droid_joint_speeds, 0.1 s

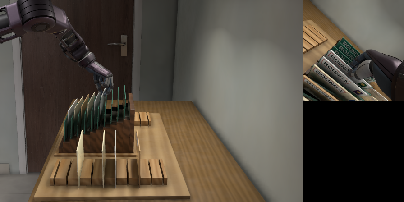R joints 115 11 -119 102 -112 65 -80, 528 41 199, 3 -2 -100, 100 -2 3, 0, tips 12 34 104, 20 45 105, 5 45 105, -8 36 47, -18 35 42. Torso joints 653. Base. Camera 574 -1237 521, 10 96 -26, 100 -9 4

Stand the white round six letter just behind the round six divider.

[-0.03, -0.01, 0.00, -0.09, 0.06, -0.01, -0.05, 1.00, 0.000, 0.000, 0.000, 0.000, 0.000, 0.000, 0.000, 0.000, 0.000, 0.000, 0.000, 0.000, 0.000, 0.000, 0.000, 0.000, 0.000, 0.000, 0.00]
